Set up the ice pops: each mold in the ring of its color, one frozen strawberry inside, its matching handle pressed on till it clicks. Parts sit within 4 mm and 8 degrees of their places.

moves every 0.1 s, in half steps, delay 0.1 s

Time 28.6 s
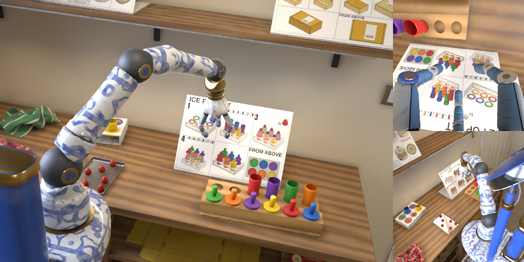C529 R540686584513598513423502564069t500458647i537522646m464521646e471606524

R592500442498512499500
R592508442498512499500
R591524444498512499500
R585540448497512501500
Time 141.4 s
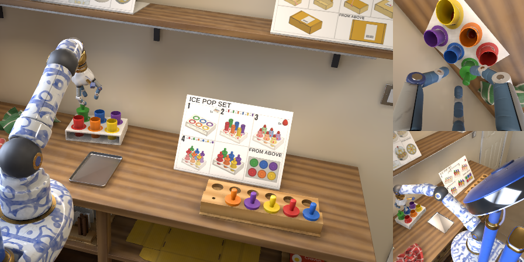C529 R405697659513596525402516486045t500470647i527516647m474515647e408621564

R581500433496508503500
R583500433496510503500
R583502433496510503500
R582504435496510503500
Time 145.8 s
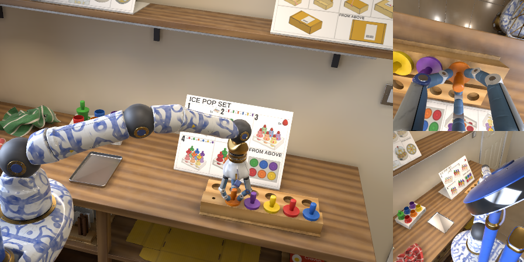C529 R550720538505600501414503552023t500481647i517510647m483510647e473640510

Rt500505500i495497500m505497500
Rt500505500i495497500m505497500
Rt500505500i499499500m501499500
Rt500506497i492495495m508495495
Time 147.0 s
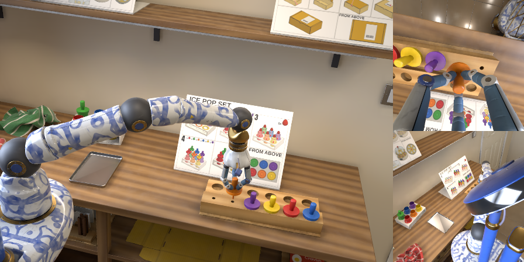C529 R549705539505600502414504552011t500487645i512507646m488507646e470632510

R444450542
R429474555e462438504
R420490564
R418496565
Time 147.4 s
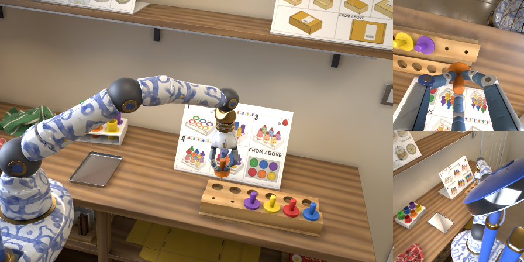C529 R532698552506600501415504552011t500487645i512507646m488507646e461618511

R418498565
R416498564
R415496566
R417496567
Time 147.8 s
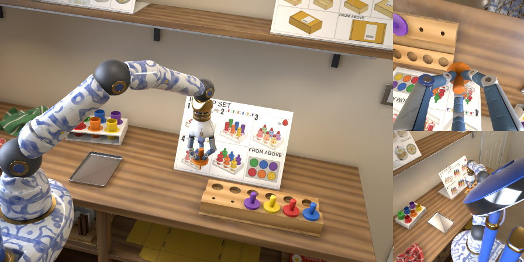C529 R516697565506600501415504552011t500487645i512507646m488507646e452609516

R418498565
R416498564
R416496564
R418496565
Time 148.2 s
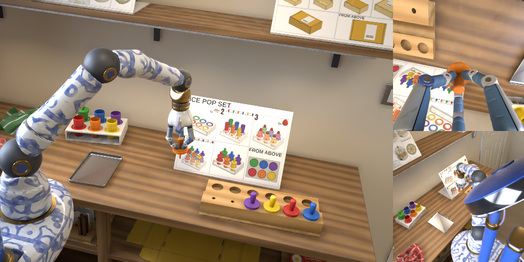C529 R498697580506600501415504552011t500487645i512507646m488507646e444604522

R418498565
R416496564
R416496564
R418498565
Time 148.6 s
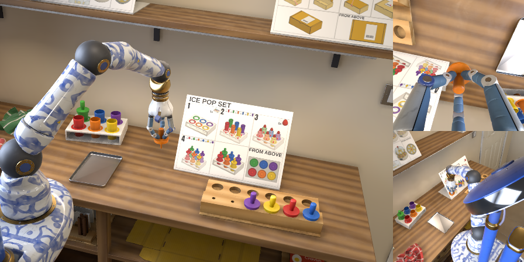C529 R479696594506600501415504552011t500487645i512507646m488507646e437602529

R418498565
R416496564m520491488
R416496564501498503500
R418498565
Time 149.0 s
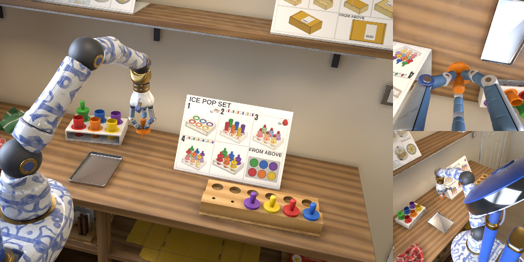C529 R461695609505600501414504551011t500487645i512507646m488507646e431604537

R418498565
R416498564
R416496564
R419498563
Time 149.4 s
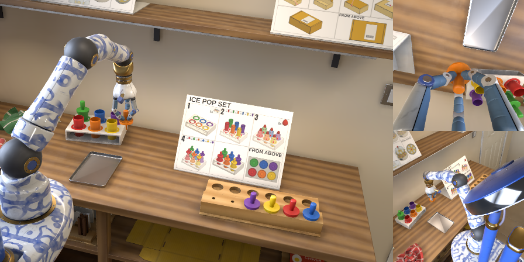C529 R443695623505600501414504551011t500487645i512507646m488507646e425608546

R418498565
R418496565
R416498564
R417500562
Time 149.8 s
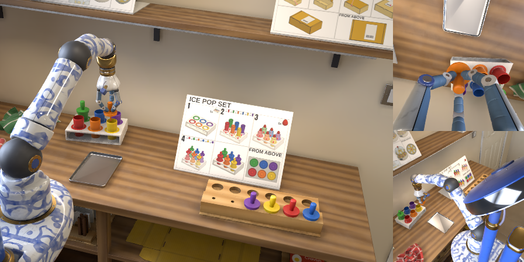C529 R425694638505600501414504551011t500487645i512507646m489507646e416615558

R422502560
R440512547
R460522532502500501500
R481516515
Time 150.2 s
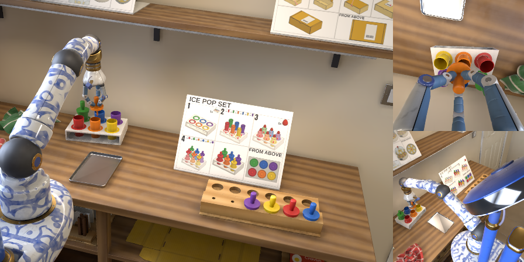C529 R411697648505600501414504551011t500487645i512507646m489507646e409626567

R494506504
hold
hold
R502520501501500503500
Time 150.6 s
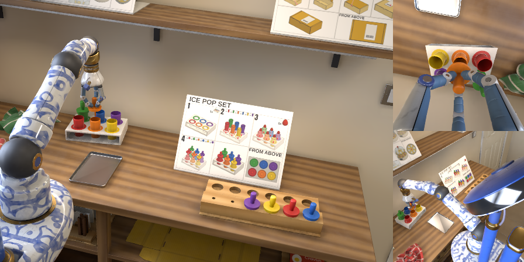C529 R410698649505600502414503551011t500487645i512507646m489507646e408626567

R502542501499500506500
R502548501
R502546501
R500534500
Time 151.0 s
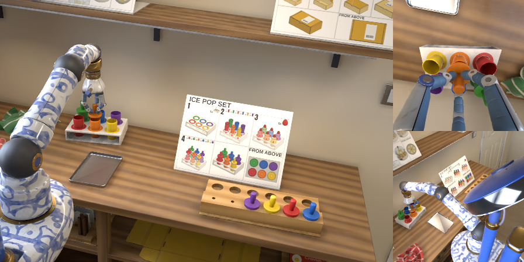C529 R411708649502600501414501551011t500487645i512507646m489507646e410629568

R500526500
R500522500
R500520500
R501518498
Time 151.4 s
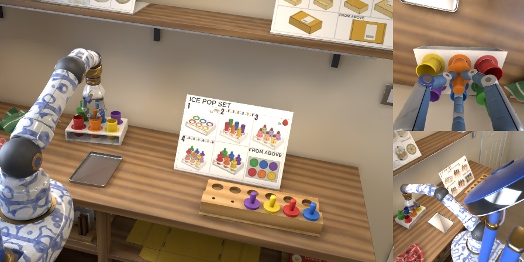C529 R410712649502600501414501551010t500487645i512507645m489507646e410631569

R503522499
R502520501
R502516501t500513493m519489488
R502500501
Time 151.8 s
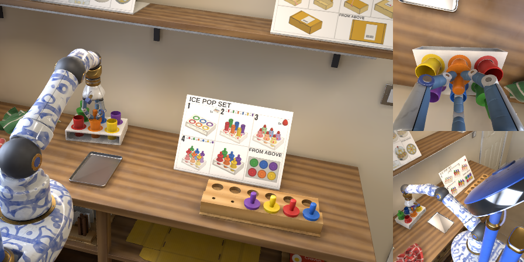C529 R410712649502600502414501551010t500487645i511507645m489507645e410631569

R502482501
R500464500
R499454497
R501470498
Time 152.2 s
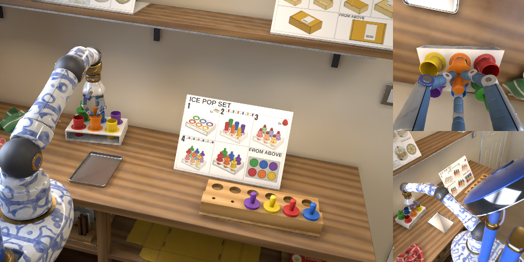C529 R411706649502600501414501551010t500487645i512507645m489506645e410629568

hold
hold
hold
R498522499499500502500t500510495i485491492m515492492
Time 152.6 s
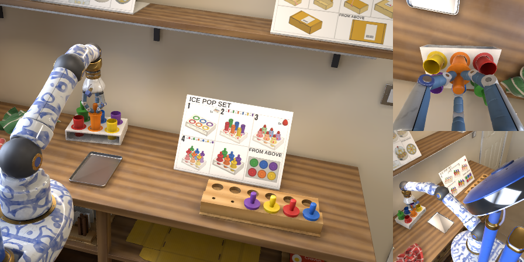C529 R411705649502600501414501551010t500487645i512507645m489506645e410628568

R498542499t500504499i495497498m505497498e511516505
R500536500t500499500i500501500m499500500
R503518499i501501500m499500500
Rt500499499i501501499m499501499
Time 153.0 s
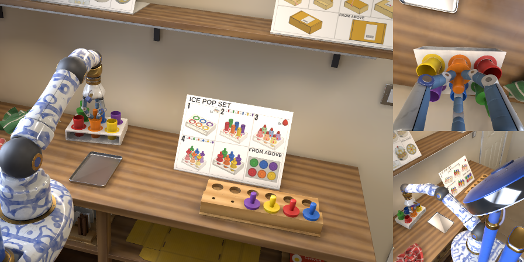C529 R411712649501600501414501551015t500485646i513508646m486507646e411631569

Rt500498499i502501499m499501499
R500498500t500494500i505503500m495503500
R500492500t500487501i512506501m489507501
R500472500t500488501i511506501m489507501
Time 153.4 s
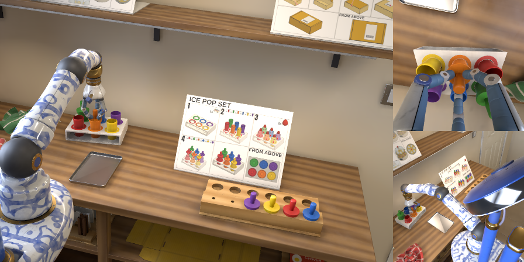C529 R411711649502600501414501551026t500479646i518511646m482510646e411631569

R501452498
R508448493
R520454485t500498500
R544468468501502498500
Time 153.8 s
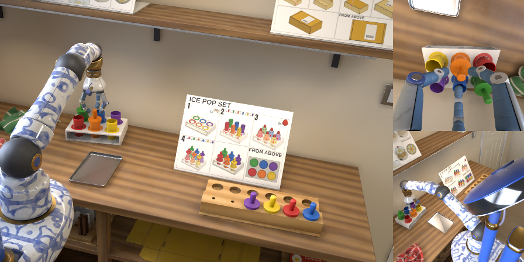C529 R413701647502600501414501551043t500471646i526515646m474515647e412626566

R565480452500502496500
R579490442
R584496441499500497500
R585498439500502496500
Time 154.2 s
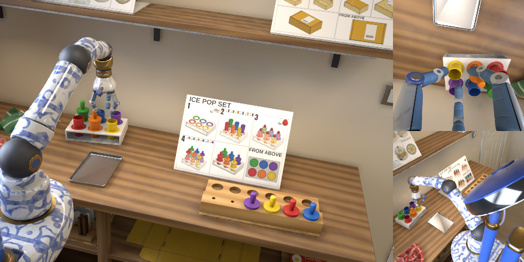C529 R429698636504600502415502552044t500470646i526515646m474515647e420615556

R583500438500502496500
R585502439500502496500
R588502438500502496500
R586502437500502496500
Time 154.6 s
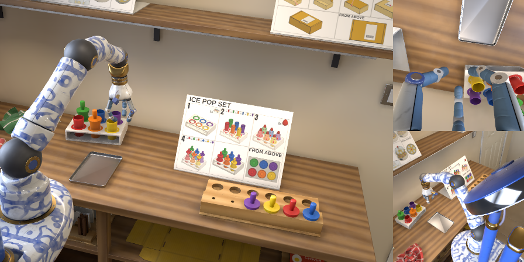C529 R448699622507600503416505553044t500470646i526515646m474515647e426608545

R585502439501502494500
R584502441501502494500
R582502440500502496500
R585502439500502496500
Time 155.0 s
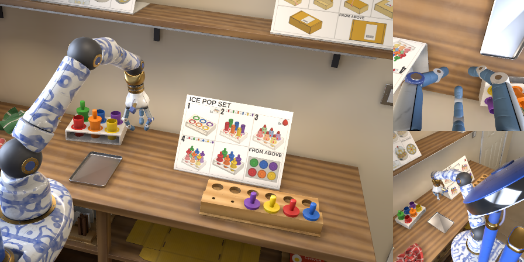C529 R466699608511599503417507555044t500470646i526515646m474515647e431604537

R585502439501502494500
R585502439501502494500
R585502439501502494500
R585504439501502494500e530500466
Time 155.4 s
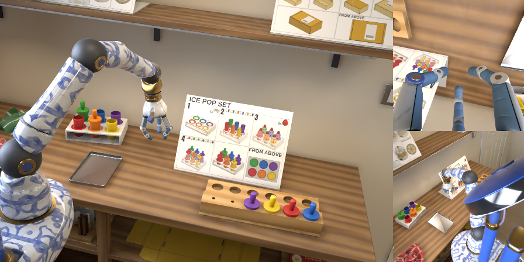C529 R488700593515599504418510556044t500470646i526515646m474515647e437603529

R583502438501502494500
R585502439503502495500
R584502441501502494500
R585502439501502494500
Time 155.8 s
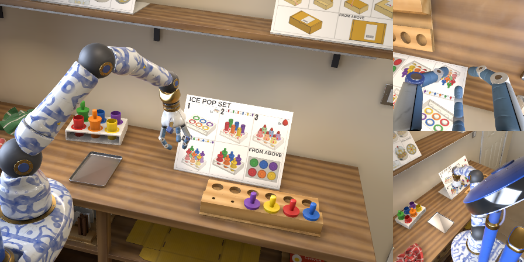C529 R504701580519598505419513557044t500470646i526515646m474515647e443604522

R585502439502502492500
R583504438
R585502439503502495500
R585502439503502495500
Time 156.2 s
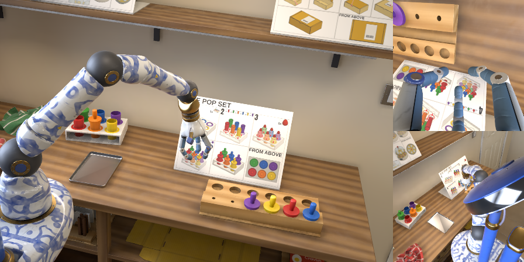C529 R525701565523597506420515558044t500470646i526515646m474515647e450607516

R585502439501502494500
R585502439501502494500
R585504439501502494500
R583504438501502494500
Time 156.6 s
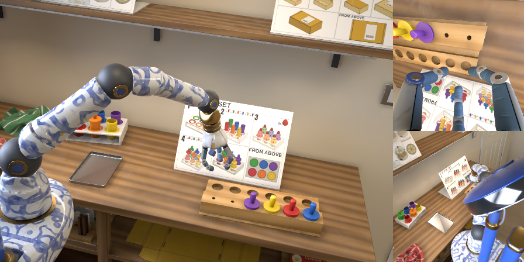C529 R541702553526596506421517559044t500470646i526515646m474515647e459614511

R583504438501502494500
R582508440503502495500
R581512442503502495500
R567516452
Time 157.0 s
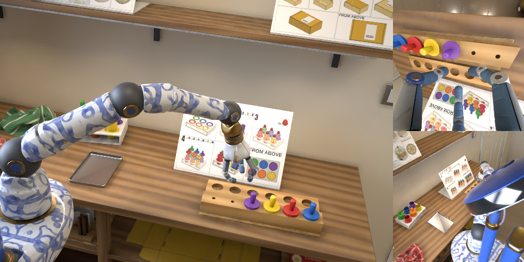C529 R562704538529596507423518560044t500470646i526515646m474515647e468626506

R547520467500502496500
R524512483
hold
hold
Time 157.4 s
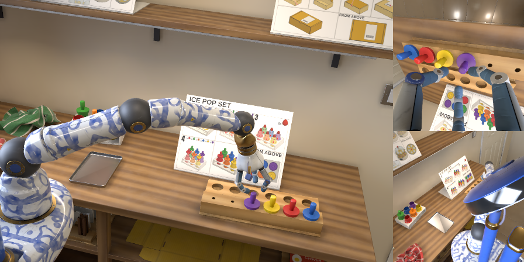C529 R566706535530595507423520561044t500470646i526515646m474515647e471633505

R501500503
hold
R500500500
R498502499t500502500i498499500m503498500
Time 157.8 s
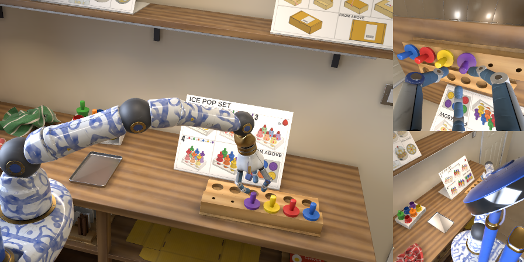C529 R566707535530595507423520561044t500470646i526515646m474515647e471633505

R498520499t500504500i496498500m504497500
R498540499m504497500
R500546500t500504500i496498500m505497500
R500544500t500504500i496498500m505498500
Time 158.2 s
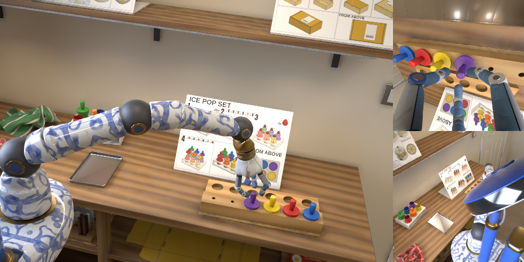C529 R566715535530595507423520561034t500475646i522513646m479512647e472635505

R500534500t500504500i496498500m505498500
R500520500t500504500i496498500m505497500
R500510500t500504500i496498500m505497500
Rt500504501i496497500m505497500
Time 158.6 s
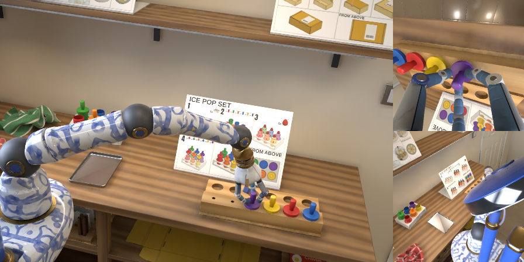C529 R566719535530595507423520561024t500479646i518511646m484509647e473637505

Rt500504500i496497500m505497499
Rt500504500i496497500m505497500
Rt500505500i499500500m501500500
Rt500503499i496498498m504498498
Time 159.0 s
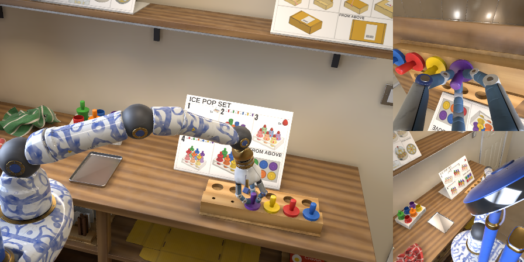C529 R566719535530595507423520561018t500483647i515509647m487507648e473637505

Rt500508495i488493493m512493492
Rt500513492i481489488m520488487
Rt500515492i479488487m521488486
Rt500514493i480489488m520489487
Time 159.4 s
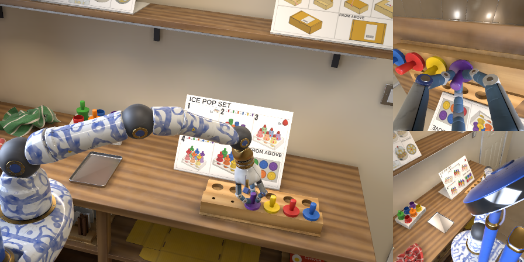C529 R566719535530595507423520561014t500484645i514508646m489507646e473637505

R498494499
R498472499
R499446502
R496422505500498500500
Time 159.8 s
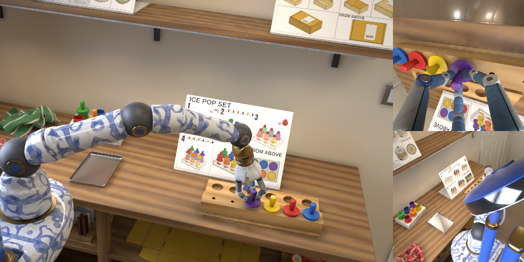C529 R566711535530595507423520561014t500484645i514508646m489507646e472635505

R486412511499496502500
R468426529499494502500
R451450547500494500500
R435474562500492500500
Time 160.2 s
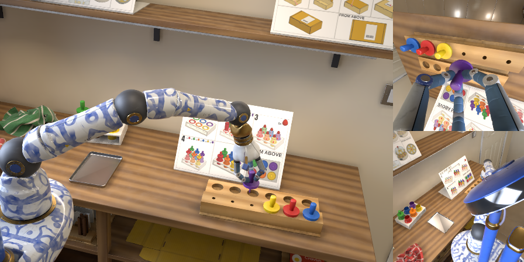C529 R558697543530595508421520557014t500484645i514508646m489507646e466624506

R427490569499490502500
R423498572499490502500
R422498574502490501500
R421496571502488501500
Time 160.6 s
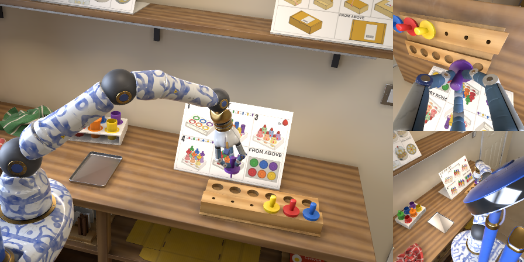C529 R543696557530595510417520552014t500484645i514508646m489507646e457613511

R424496570499488502500
R423498572499488502500
R423498572499488502500
R424496570501488503500
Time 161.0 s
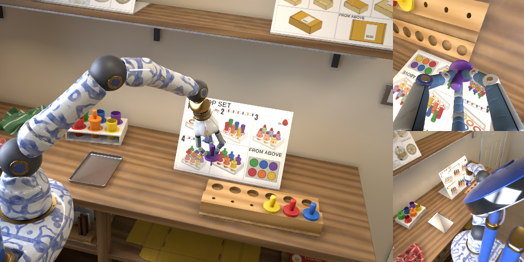C529 R526696573529595513413520544014t500484645i514508646m489507646e450607516

R423496572501486503500e475488519
R423498572500486500500e477490520
R423498572500486500500
R424498570499486502500
